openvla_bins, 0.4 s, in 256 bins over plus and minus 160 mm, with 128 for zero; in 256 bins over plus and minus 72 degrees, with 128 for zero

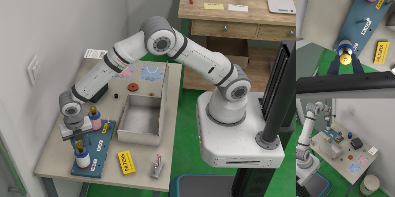R -262 177 1312, 0 72 70, 92 -28 28, 29. Base. Camera 1182, 0 -72 -70

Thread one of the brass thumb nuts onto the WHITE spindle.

128 128 128 128 189 188 44 128 128 128
